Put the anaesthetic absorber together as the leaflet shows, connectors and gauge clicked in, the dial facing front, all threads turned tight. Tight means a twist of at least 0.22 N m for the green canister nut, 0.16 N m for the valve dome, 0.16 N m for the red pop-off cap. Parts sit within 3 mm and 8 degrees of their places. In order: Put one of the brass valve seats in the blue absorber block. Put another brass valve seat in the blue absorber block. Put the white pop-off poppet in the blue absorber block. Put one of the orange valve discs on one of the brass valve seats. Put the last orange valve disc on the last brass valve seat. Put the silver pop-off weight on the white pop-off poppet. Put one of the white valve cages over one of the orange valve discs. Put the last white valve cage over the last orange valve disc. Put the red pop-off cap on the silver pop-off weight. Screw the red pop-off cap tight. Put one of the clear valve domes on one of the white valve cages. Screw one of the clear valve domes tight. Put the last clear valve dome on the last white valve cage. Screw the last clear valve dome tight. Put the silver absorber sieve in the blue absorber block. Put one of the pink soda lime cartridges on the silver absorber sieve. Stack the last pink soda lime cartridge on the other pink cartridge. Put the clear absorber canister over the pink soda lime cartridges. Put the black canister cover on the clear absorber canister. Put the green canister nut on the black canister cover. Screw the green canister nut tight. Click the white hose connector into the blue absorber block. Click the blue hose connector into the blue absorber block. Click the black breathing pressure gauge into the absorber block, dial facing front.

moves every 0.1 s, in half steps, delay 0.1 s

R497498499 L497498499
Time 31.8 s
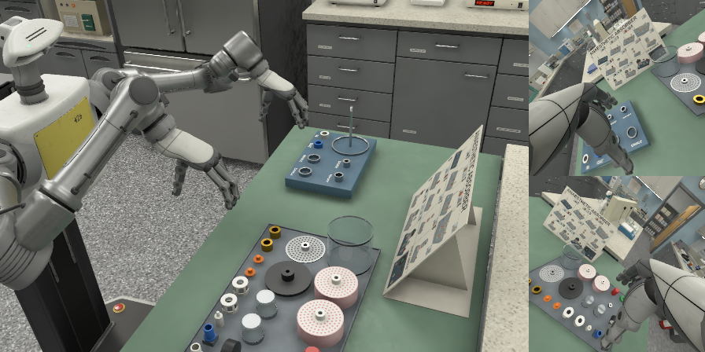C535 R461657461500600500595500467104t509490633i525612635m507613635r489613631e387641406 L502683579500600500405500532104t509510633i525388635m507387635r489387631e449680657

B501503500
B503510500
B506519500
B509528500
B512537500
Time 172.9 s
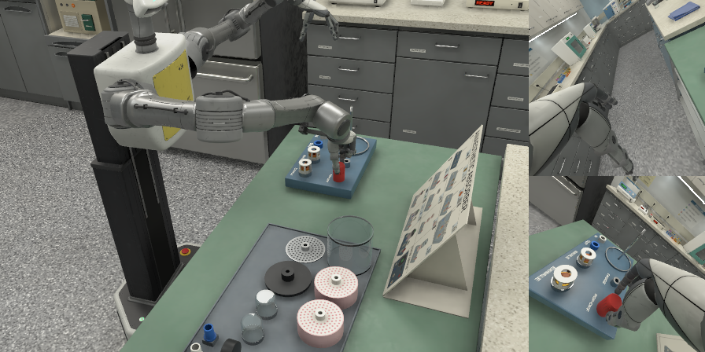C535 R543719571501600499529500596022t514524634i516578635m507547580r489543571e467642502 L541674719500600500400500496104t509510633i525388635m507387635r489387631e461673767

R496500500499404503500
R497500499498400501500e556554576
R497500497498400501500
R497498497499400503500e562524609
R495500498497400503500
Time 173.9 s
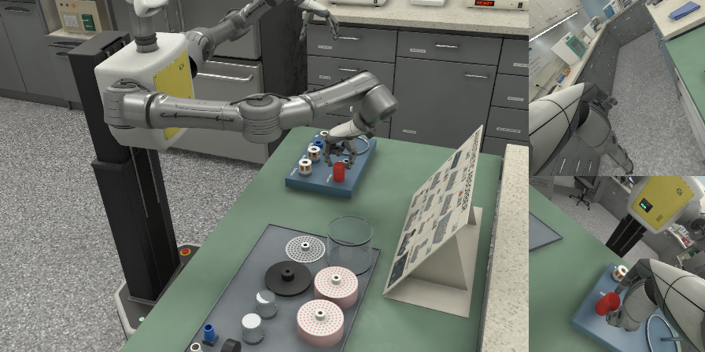C535 R543719572500600501408500538022t514524634i516578635m507547580r489543571e487657536 L541674719499600500400499496104t509510633i525388635m507387635r489387631e461673767

R497498497498500501500
hold
hold
hold
Rt500501500i500499500
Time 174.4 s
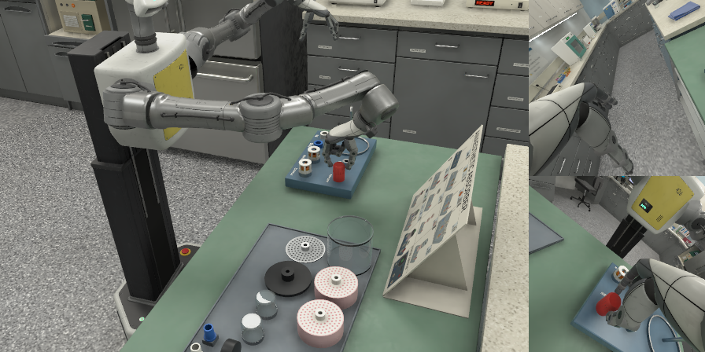C535 R543719572500600500407500538022t514524634i516577635m507547580r489543571e488657536 L541674719499600500400499496104t509510633i525388635m507387635r489387631e461673767

Rt501504500i500495500
hold
Rt501504500i500495500
Rt500501500i500499500
Rt500505499i501494499m500500499r500500499
Rt501510498i502490498m500500496r500500497
Rt501512497i502487497
R497498497500506500500t500512497m500500496r500500497e502496504 Le504498498
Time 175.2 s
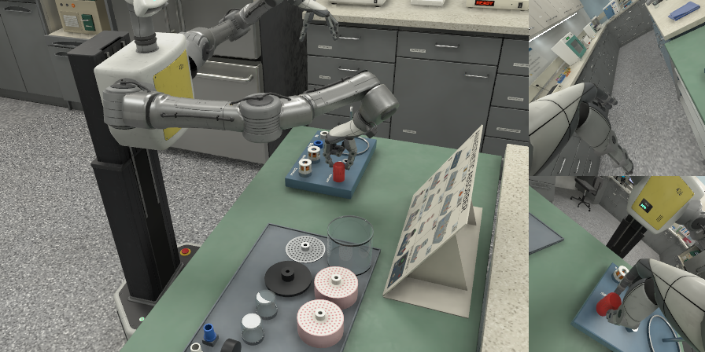C535 R543719572500600500408500538017t515528634i517573636m507547578r489543569e488657536 L541674719499600500400499496104t509510633i525388635m507387635r489387631e461673767

R497500497500542500500t501513497i501487496m500500497r500500497e491494469 Le504498498
R497498497500580500500t501513497m500500497r500500497
R496498495502598499500t501513497m500500497r500501497e462494405
R496498495502600499500t501513497i501488497m500500497r500501497
R497498497502600499500t501513497m500500497r500501497e445480406
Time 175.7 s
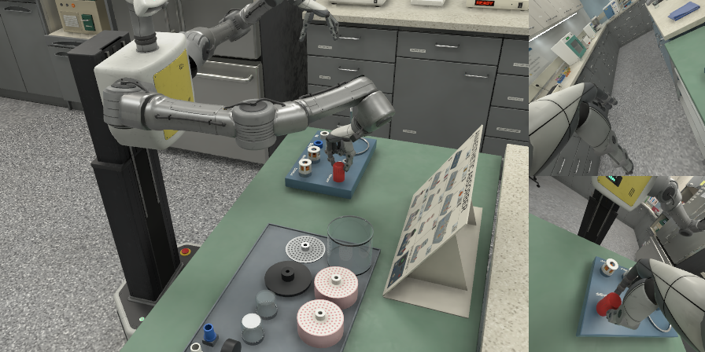C535 R543719571500600499445501583016t515528634i516573635m507547573r489544565e480654518 L541674719499600500400499496104t509510633i525388635m507387635r489387631e461674767

R495498498502600499500t501513497m500500497r500501497
R495496498504602498500t501513497m500500497e445452428
R495498498504598498500t501513497m500501497r500501498
R494498501503584497500t501513497r500501499
R494498501503568497500t501513497r500501499e481420502
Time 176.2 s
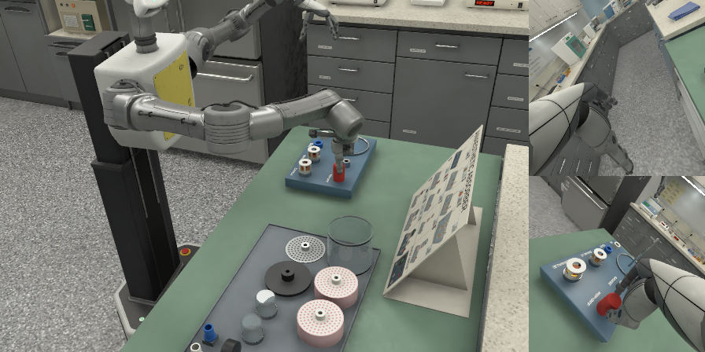C535 R543719571499600498533502594017t515528634i516573635m507548568r489546561e467639502 L541674719499600500400499496104t509510633i525388635m507387635r489387631e461674767

R496498500502560499500t501513497
R496498500502554499500t501514497e498418536
R494498501502548499500t501514497
R493498503502544499500t501514497
R493498503502544499500t501514497i502488497
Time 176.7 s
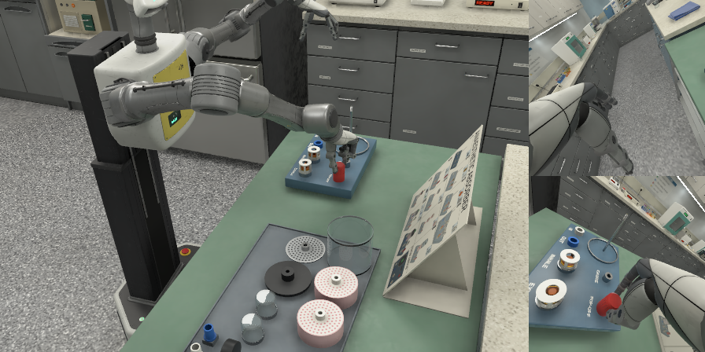C535 R543719571499600499576502565017t515528634i516573635m507548568r489546560e465624506 L541674719499600500400499496104t509510633i525388635m507387635r489387631e461674767

R493498503501550497500t501513497
R493498503499570498500t500513497
R495498504500590500500t500512497i502487497e524546509
R497498503502598499500t500512497
R497498503499600498500t500512497e548514556
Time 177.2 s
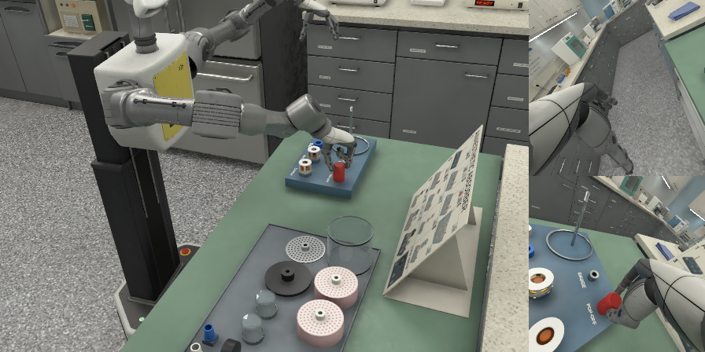C535 R542719571499600500600501505017t515528634i516573635m507548568r489546560e467637503 L541674719499600500400499496104t509510633i525388635m507387635r489387631e461674767

R498498505497600499500t500512497e552498571
R498498505497600499500t500512497
R498498505498600501500t500512497e551504585
R499498503498600501500t500512497
R499498503498600501500t500512497
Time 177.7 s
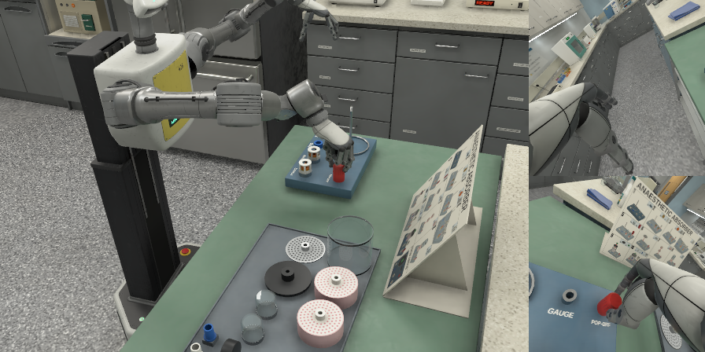C535 R542719571499600501563501422017t515528634i516573635m507548568r489546560e480638522 L541674719500600500400499496104t509510633i525388635m507387635r489387631e461674767

R499498503498592501500t500512497e537520576
R499498503496554502500t500512497
R499498503498518501500t500512497
Rt500512497
Rt500512497
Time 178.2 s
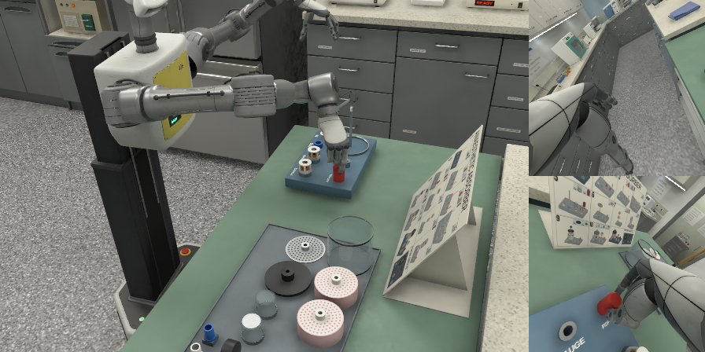C535 R542719571499600500515501401016t515528634i516573635m507548568r489546560e485640532 L541674719499600500400499496104t509510633i525388635m507387635r489387631e461674767

R497498499t499512497
Rt499512497
Rt499512497
Rt499512497
R497498499t499512497
Rt499512497
Rt499512497
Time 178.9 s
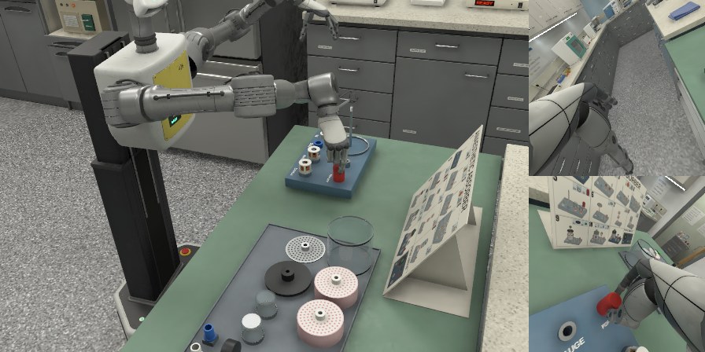C535 R542719571499600500515500401017t515528634i516573635m507548568r489546560e485640531 L541674719499600500400499496104t509510633i525388635m507387635r489387631e461674767

Rt499512497
Rt499511497
Rt500505499i501494499
R501498502500498500500t500499500i500501500
R501498502500496500500
R498498501500494500500t500499500
R497498499500468500500t500499500i501500500
R497498499502430499500t499498500i500501500
R497498499502408499500i500502500e467484434
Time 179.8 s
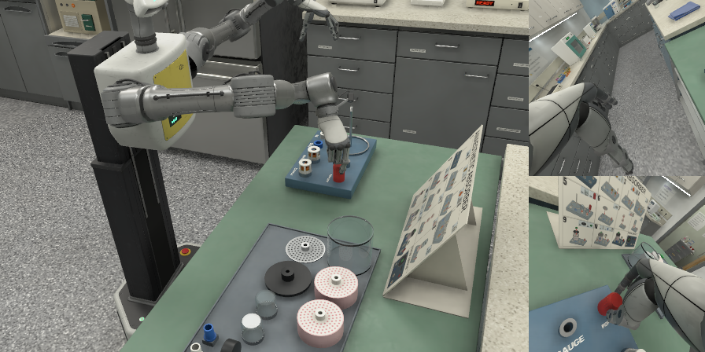C535 R543719572499600500534500406020t515527634i516576636m507548568r489546560e482639526 L541674719499600499400499496104t509510633i525388635m507387635r489387631e461674767

R497498497501400497500
R495498498501400497500t500499500m500499503r500499503
R496500500502400499500t500499500m500499506r500499506e453500425
R497500499502402499500m499500508r500499506
R497498497504402498500m499500507r500499506e451498436
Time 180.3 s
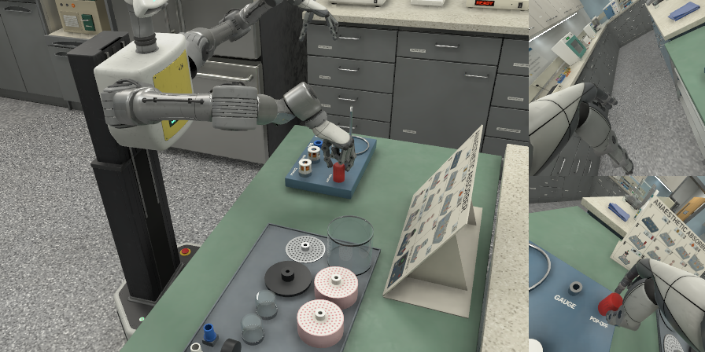C535 R542719572499600498596501471022t514525634i516578636m507547572r489545564e471637507 L541674719499600500400499496104t509510633i525388635m507387635r489387631e461674767

R496498495504400500500m500500506r500499505
R497498497503402501500i500499500m500499504r500499504
R499496498504418498500m500500502e487460501
R501496497504442498500m500500501
R499496498503456501500m500501501r500500501
